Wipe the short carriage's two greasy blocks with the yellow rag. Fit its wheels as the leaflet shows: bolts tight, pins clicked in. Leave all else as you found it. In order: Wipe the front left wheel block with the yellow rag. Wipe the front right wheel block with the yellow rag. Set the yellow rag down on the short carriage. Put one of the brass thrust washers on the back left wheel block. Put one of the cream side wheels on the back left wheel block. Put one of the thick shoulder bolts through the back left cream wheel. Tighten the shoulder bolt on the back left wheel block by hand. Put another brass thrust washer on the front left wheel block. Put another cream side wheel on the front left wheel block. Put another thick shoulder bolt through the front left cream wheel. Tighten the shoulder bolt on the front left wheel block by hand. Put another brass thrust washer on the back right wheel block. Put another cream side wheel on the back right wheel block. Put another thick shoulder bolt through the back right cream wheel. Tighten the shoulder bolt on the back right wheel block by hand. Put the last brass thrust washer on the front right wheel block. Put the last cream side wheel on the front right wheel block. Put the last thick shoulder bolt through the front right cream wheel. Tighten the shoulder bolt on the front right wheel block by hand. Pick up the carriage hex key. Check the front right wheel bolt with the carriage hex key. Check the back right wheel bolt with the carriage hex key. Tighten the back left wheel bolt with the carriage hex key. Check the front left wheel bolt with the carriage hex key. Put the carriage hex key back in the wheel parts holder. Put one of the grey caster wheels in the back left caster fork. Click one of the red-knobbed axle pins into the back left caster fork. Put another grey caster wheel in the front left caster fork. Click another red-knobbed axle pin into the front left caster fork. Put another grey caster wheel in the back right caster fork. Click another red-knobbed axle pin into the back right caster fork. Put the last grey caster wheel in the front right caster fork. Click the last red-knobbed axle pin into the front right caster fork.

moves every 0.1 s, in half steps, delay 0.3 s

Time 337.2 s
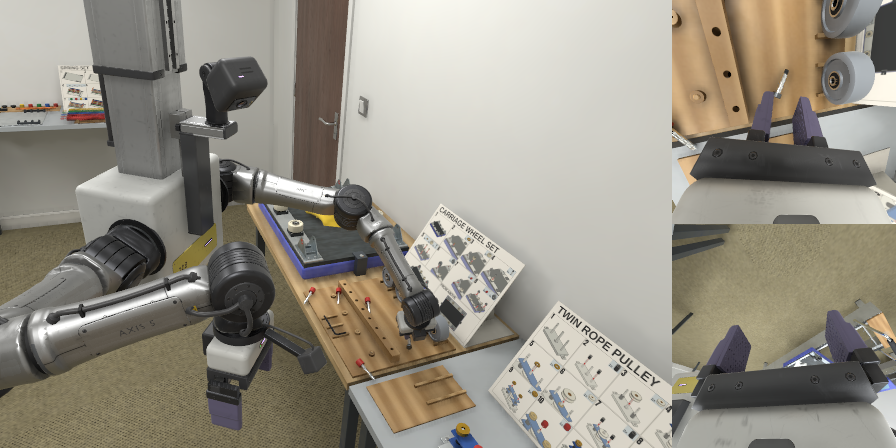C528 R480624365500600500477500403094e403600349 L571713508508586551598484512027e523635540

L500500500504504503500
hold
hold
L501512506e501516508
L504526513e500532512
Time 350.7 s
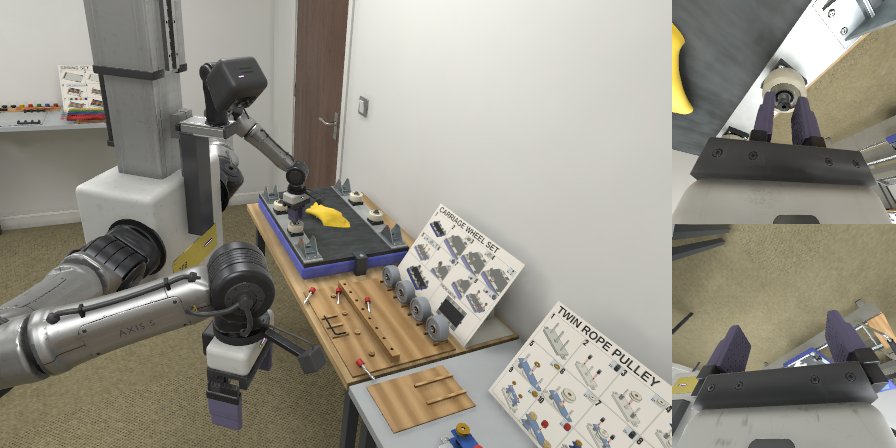C528 R480624365500600500477500403094e403600348 L478700643500600500438500422024e415601642

hold
hold
L500500500500500500476
hold
hold
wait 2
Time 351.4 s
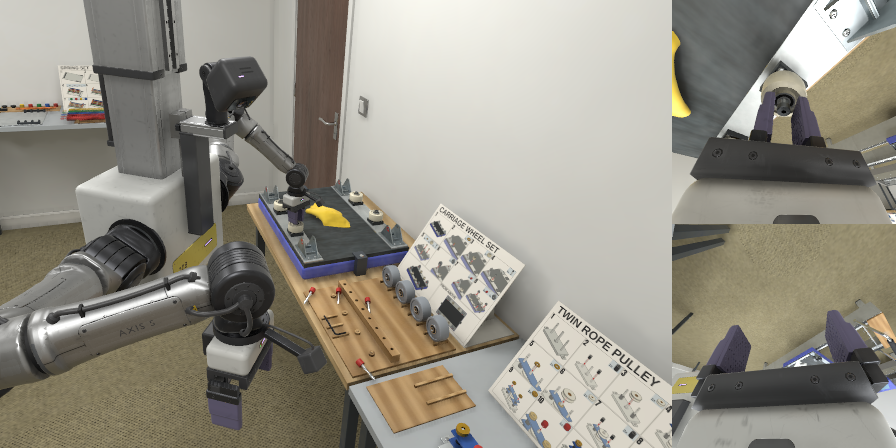C528 R480624365500600500477500403094e403600348 L478701643500600500438500422024e416602642

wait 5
L500500502
hold
L497502504
hold
L500502500
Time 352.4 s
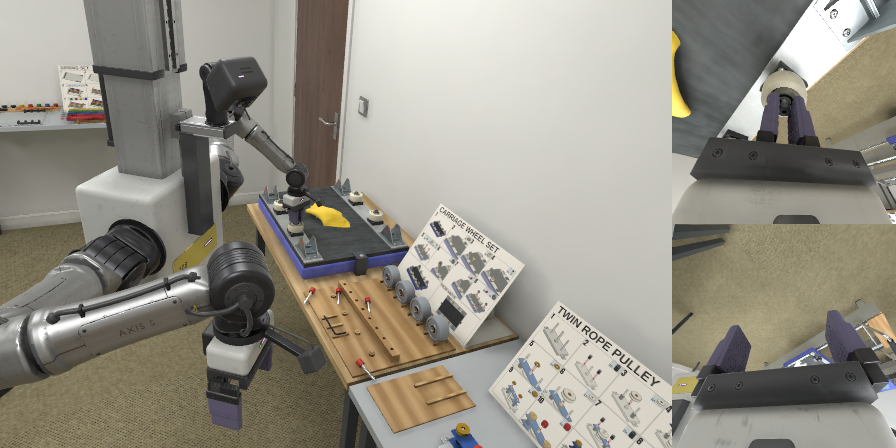C528 R480624365500600500477500403094e403600348 L478701643500600500438500422015e416602642

L500502500
hold
hold
hold
L500500500
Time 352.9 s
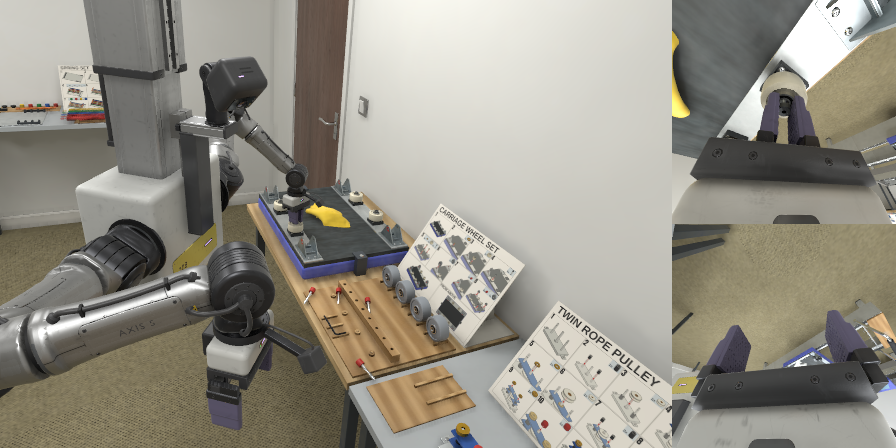C528 R480624365500600500477500403094e403600348 L478702643500600500438500422015e416602642

L500500500500506500500
L500502500500538500500
L500502500500572500500
L500502500500598500500e498506502
L500502500500612500500
L500502500500618500500
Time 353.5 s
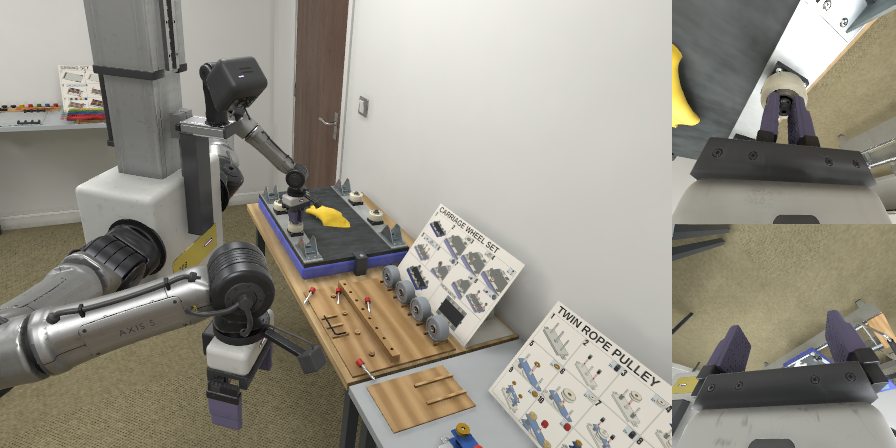C528 R480624365500600500477500403094e403600348 L478702643500600500429500430015e416602642

L500502500500620502500e502502500
L500502500500620500500
L500502500500620500500e496506501
L500502500500620500500
L500502500500620500500
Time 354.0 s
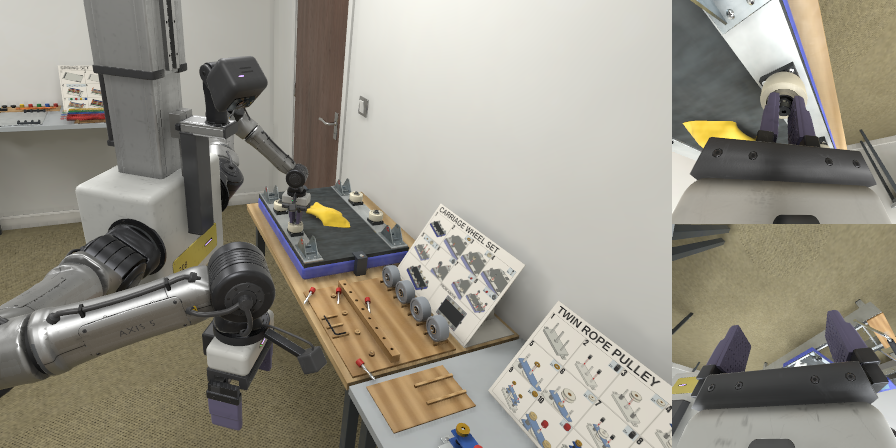C528 R480624365500600500477500403094e403600348 L478702643500600500406500534015e416602642

L500502500500620500500e500502500
L500502500500618500500
L500502500500618500500
L500502500500620500500e498504502
L500502500500620500500
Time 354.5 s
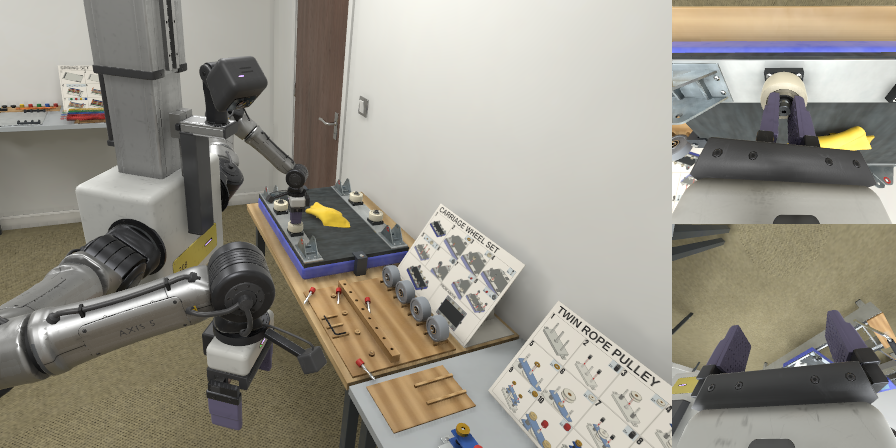C528 R480624365500600500477500403094e403600348 L478702643500600500490500599015e415603642

L500502500500620500500
L500502500500620500500e500502500
L500502498500620500500
L500502498500620500500
L500502498500620500500e496504501
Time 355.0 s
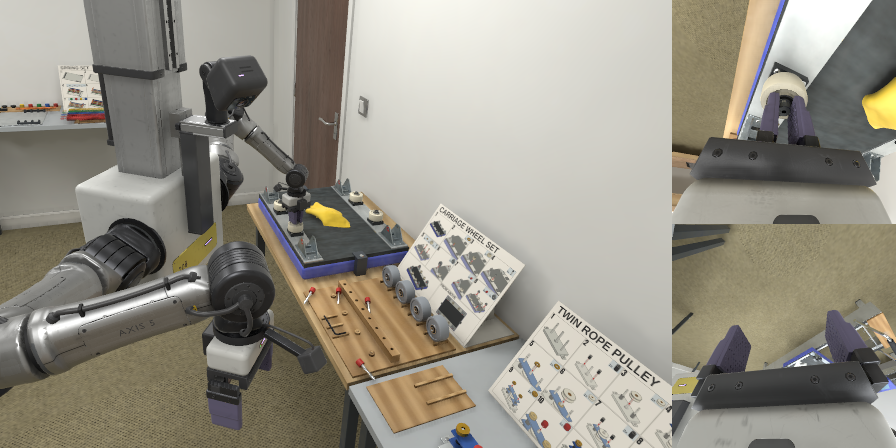C528 R480624365500600500477500403094e403600348 L478702643500600500585500553015e415603642

L500502498500620500500
L500502500500618500500
L500502500500608500500
L500502500500592500500e498502500
L500502500500556500500
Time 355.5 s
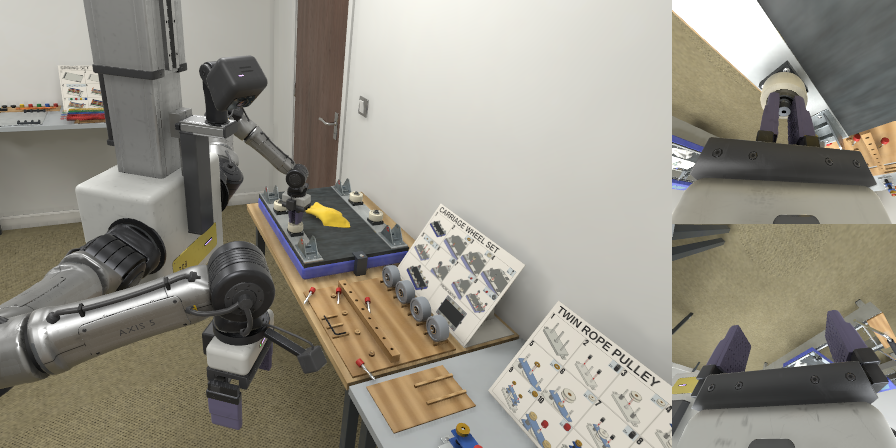C528 R480624365500600500477500403094e403600348 L478702643500600500585500447015e415604642

hold
hold
L500500500500500500500
hold
hold
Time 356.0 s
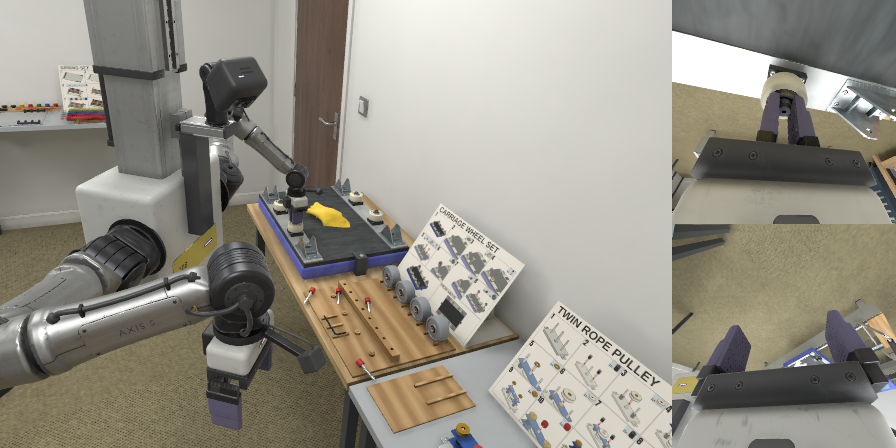C528 R480624365500600500477500403094e403600348 L478702643500600500544500410015e415604642

L500500500500500500510
L500500500500500500508
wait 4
L500500500500494500500
L500500500500462500500
L500500500500428500500
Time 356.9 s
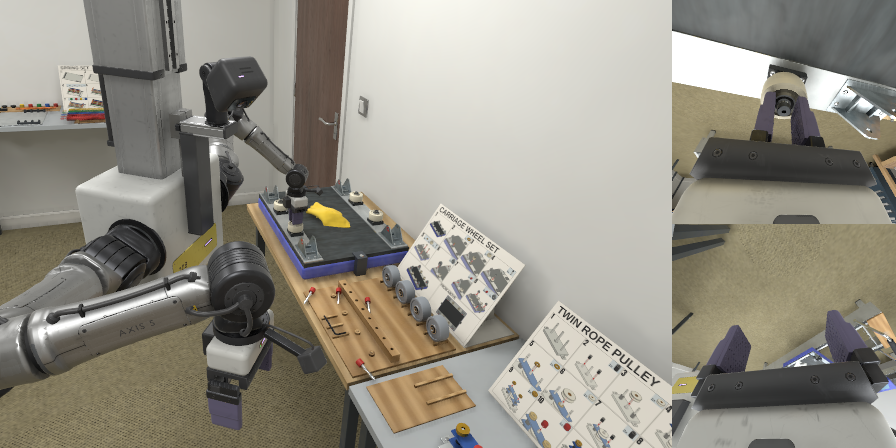C528 R480624365500600500477500403094e403600348 L478702643500600500544500410023e415604642

L500500500500402500500e496504501
L500500500500388500500
L500502500500382500500
L500502500500380500500
L500500500500380500500e498500500
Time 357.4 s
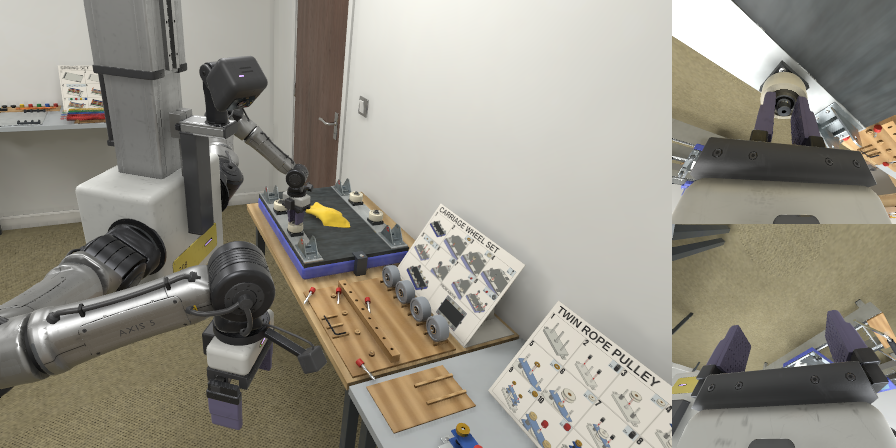C528 R480624365500600500477500403094e403600348 L478702643500600500586500449023e415604642

L500500498500380500500
L500500500500380500500
L500500500500380500500e500500500
L500500500500380500500
L500500500500380500500e500500500
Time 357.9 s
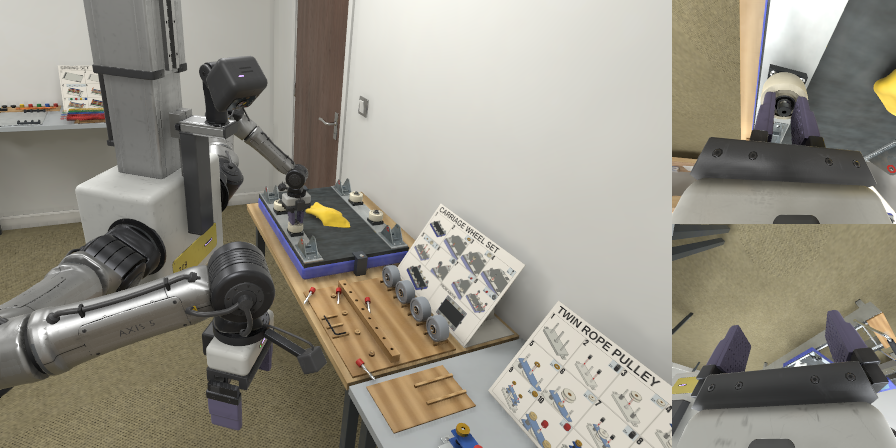C528 R480624365500600500477500403094e403600348 L478702643500600500583500555023e415603642

L500500500500380500500
L500500500500382500500e500502500
L500500500500382500500
L500500500500380500500
L500500500500380500500e500500500
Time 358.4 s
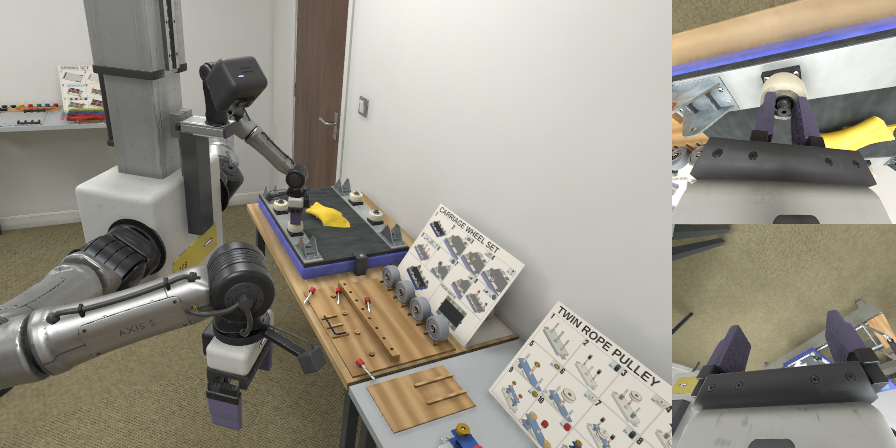C528 R480624365500600500477500403094e403600348 L478702643500600500487500599023e416603642

L500500500500380500500
L500500500500380500500
L500500500500380500500e500500500
L500500500500380500500
L500500500500382500500
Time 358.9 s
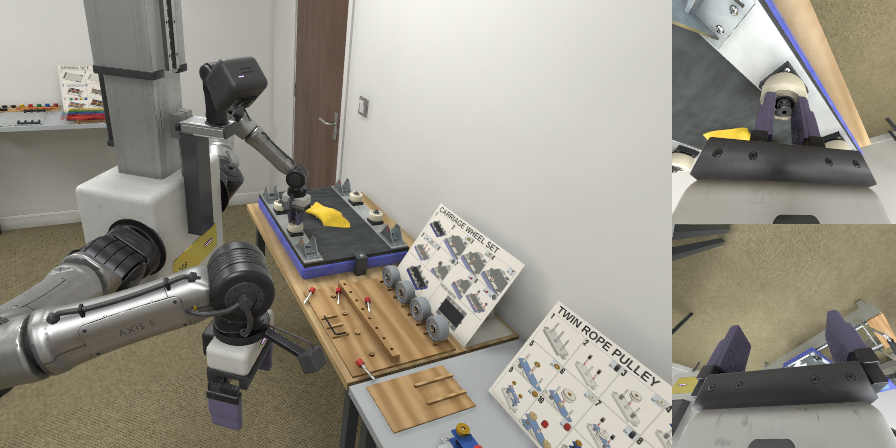C528 R480624365500600500477500403094e403600348 L478702643500600500409500543023e416603642

L500500500500392500500e500498500
L500500500500406500500
L500500500500444500500
L500500500500480500500
hold
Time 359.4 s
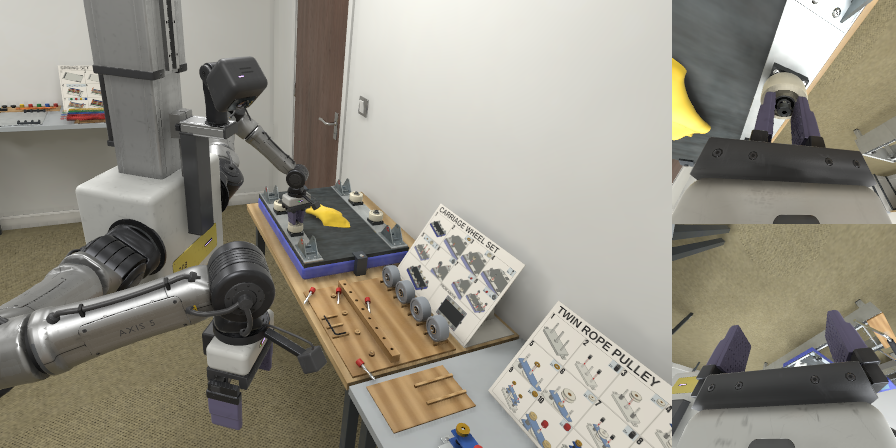C528 R480624365500600500477500403094e403600348 L478702643500600500426500433023e416602642

hold
L500500500500502500477
hold
hold
hold
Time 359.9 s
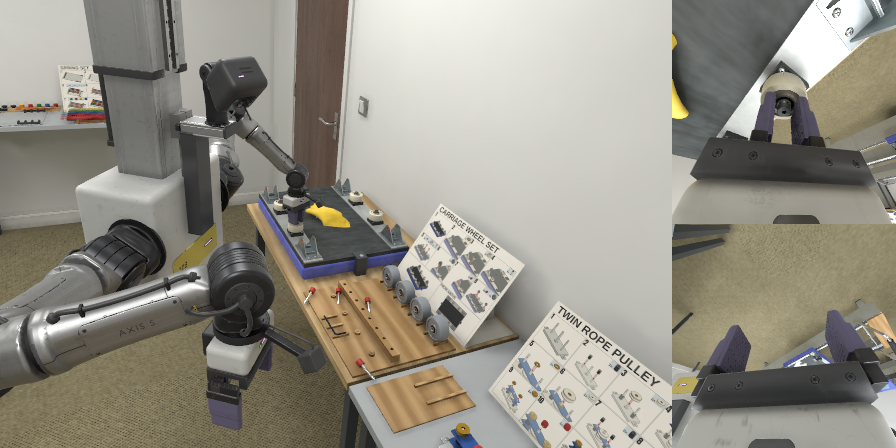C528 R480624365500600500477500403094e403600348 L478702643500600500438500422023e416602642

L500500500
hold
L500500500500506500500
L500500500500536500500
L500500500500572500500e494506501
L500500500500598500500
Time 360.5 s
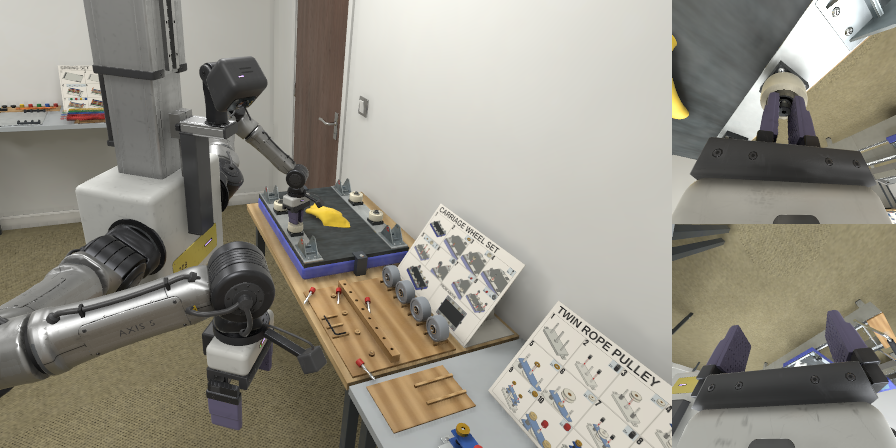C528 R480624365500600500477500403094e403600348 L478702643500600500437500422015e416602642

L500500500500612500500
L500500500500618500500
L500500500500620500500e494504501
L500500500500620500500
L500500500500620500500
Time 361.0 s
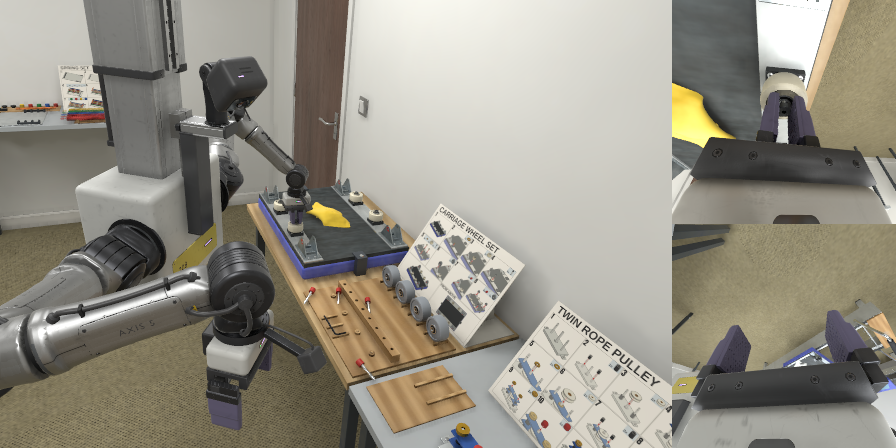C528 R480624365500600500477500403094e403600348 L478702643500600500405500469015e416602642

L500500500500620500500e498502500
L500500500500620500500
L500500500500618500500
L500500500500618500500e500502500
L500500500500620500500
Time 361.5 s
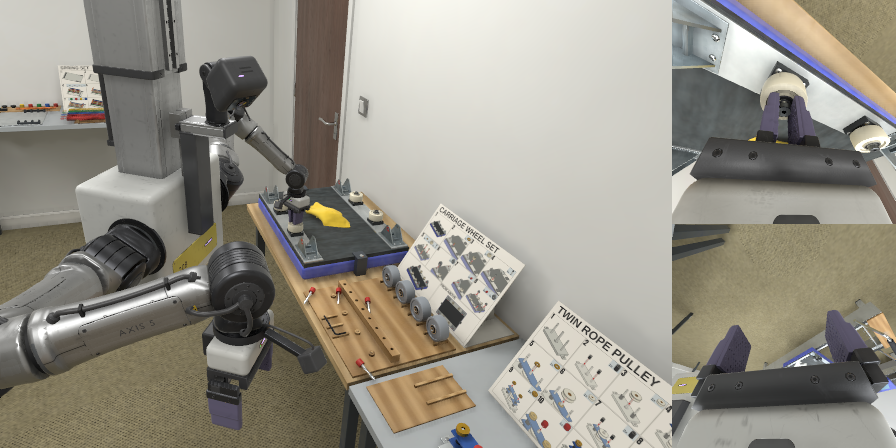C528 R480624365500600500477500403094e403600348 L478702643500600500439500579015e415603642

L500500500500620500500e496506501
L500500500500620502500
L500500500500620500500
L500500500500620500500e500502500
L500500500500620500500
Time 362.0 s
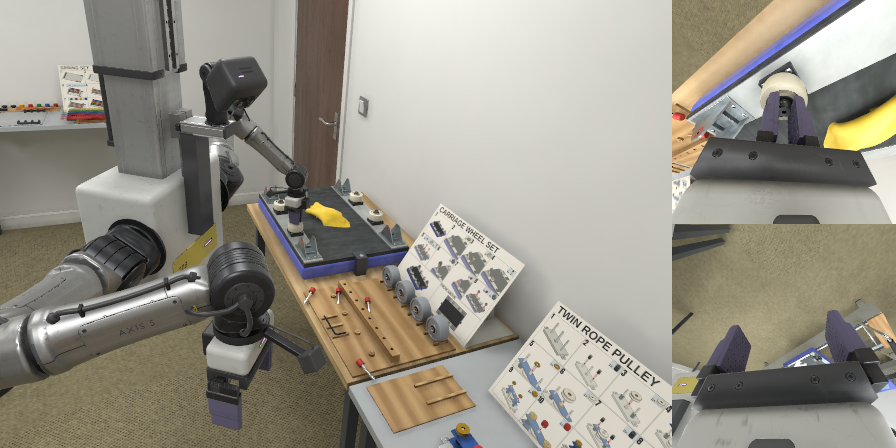C528 R480624365500600500477500403094e403600348 L478702643500600500544500590015e415603642

L500500500500620500500
L500500500500618500500e498502500
L500500500500618500500
L500500500500618500500
L500500500500610500500e500500500
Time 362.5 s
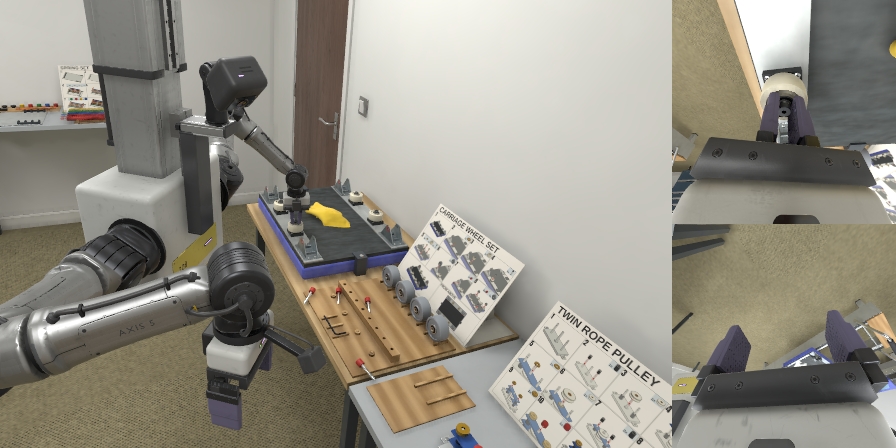C528 R480624365500600500477500403094e403600348 L478702643500600500600500499015e415603642

L500500500500594500500
L500500500500556500500
hold
L500500500500502500500
hold
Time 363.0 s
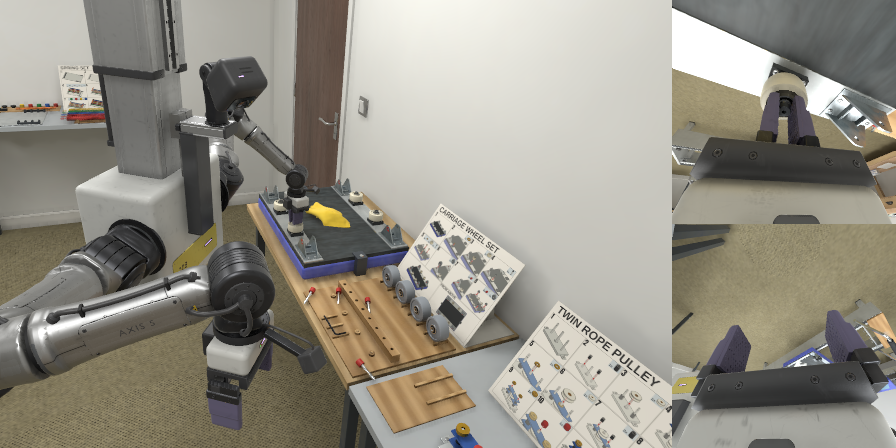C528 R480624365500600500477500403094e403600348 L478702643500600500552500415015e415604642

L500500500500500500510
L500500500500500500508
hold
hold
L500500500500494500500
L500500500500464500500e496504501
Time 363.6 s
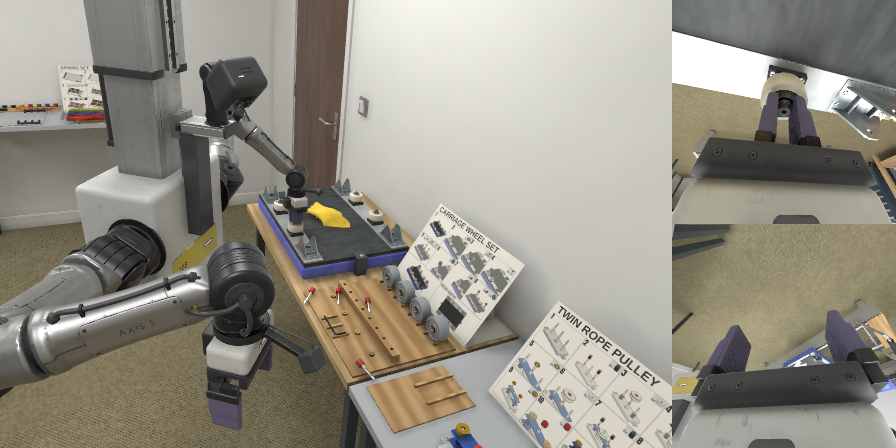C528 R480624365500600500477500403094e403600348 L478702643500600500544500410022e415603642

L500500500500428500500
L500500500500400500500
L500500500500386500500e498502500
L500500500500382500500
L500500500500380500500
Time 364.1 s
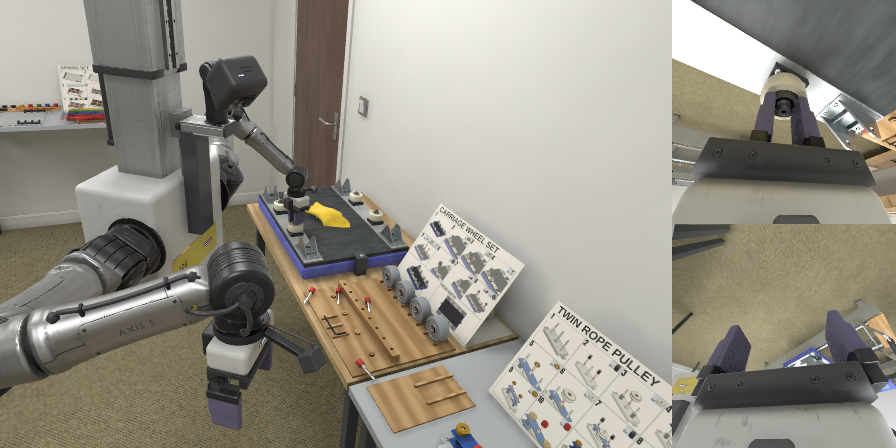C528 R480624365500600500477500403094e403600348 L478702643500600500567500426023e415604642

L500500500500380500500
L500500500500382500500e500502500
L500500500500380500500
L500500500500380500500
L500500500500380500500e500502500
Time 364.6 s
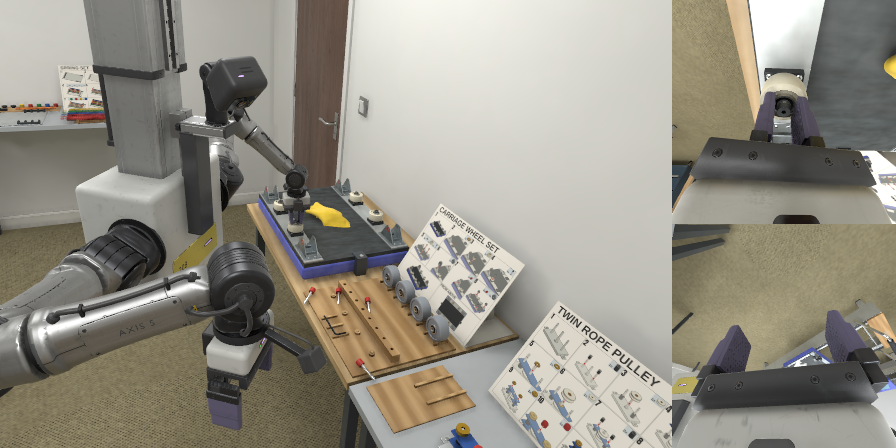C528 R480624365500600500477500403094e403600348 L478702643500600500597500525023e415603642

L500500500500382500500
L500500500500380500500
L500500500500380500500e502498500
L500500500500380500500
L500500500500380500500e496502501
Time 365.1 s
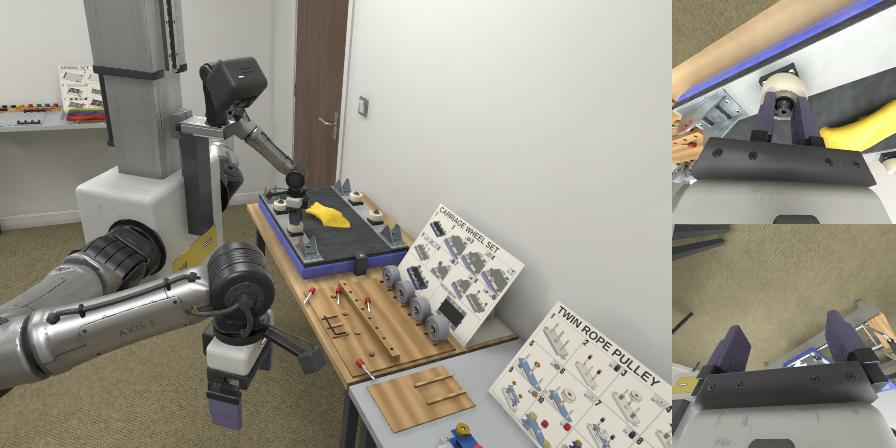C528 R480624365500600500477500403094e403600349 L478702643500600500510500600023e415603642

L500500500500380500500
L500500500500382500500
L500500500500382500500
L500500500500380500500e498502500
L500500498500380500500
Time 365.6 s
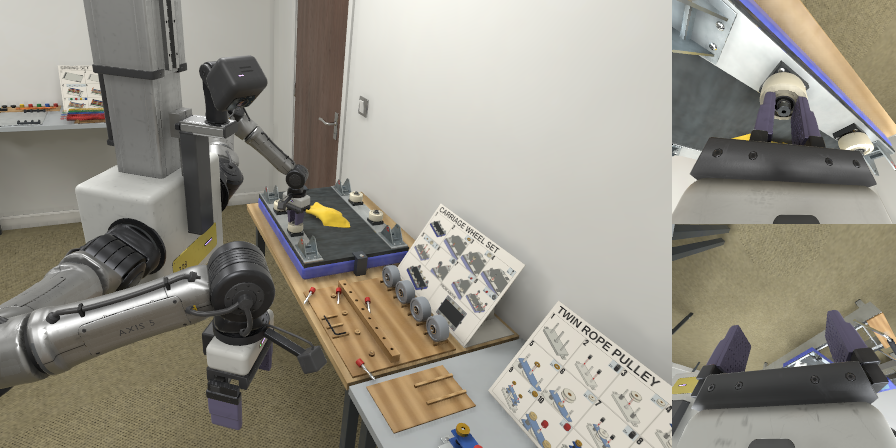C528 R480624365500600500477500403094e403600348 L478702643500600500415499552023e416603642

L500500500500382500500
L500500500500390500500e498498500
L500500500500406498500
L500500500500446500500
L500500500500482500500
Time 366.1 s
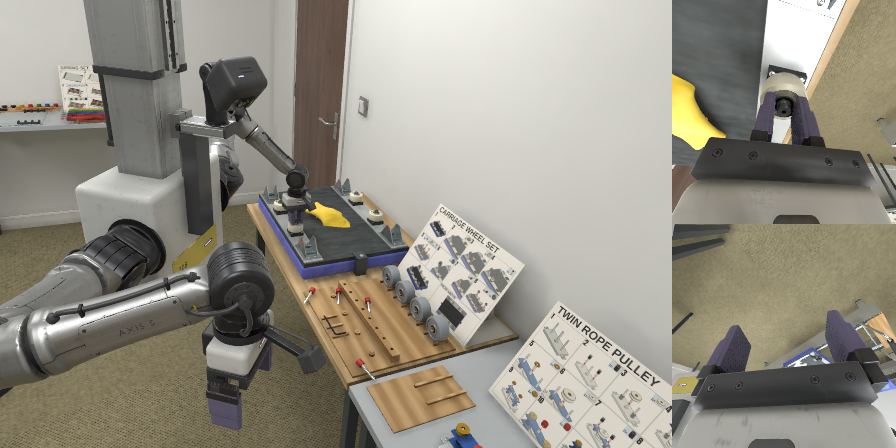C528 R480624365500600500477500403094e403600348 L478702643499600500415499447023e416602642

hold
L500500500500500500500
L500500500500500500477
hold
hold
hold
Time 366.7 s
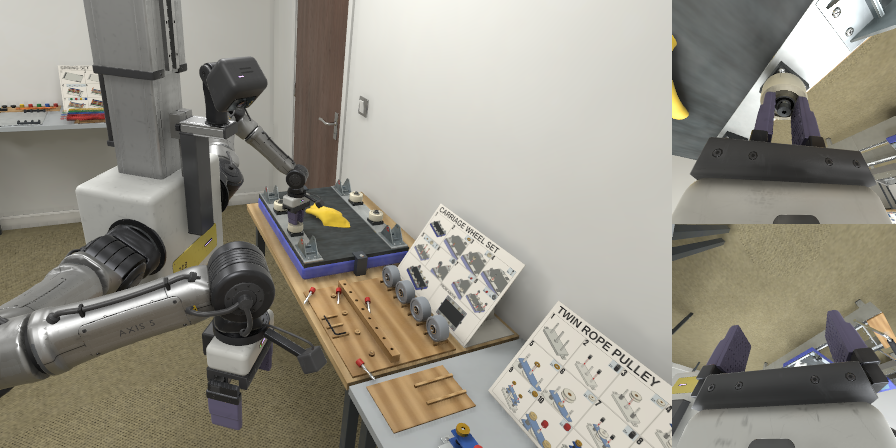C528 R480624365500600500477500403094e403600348 L478702643500600500438500422023e416603642

hold
hold
L500500500500506500500
L500500500500536500500
L500500500500572500500
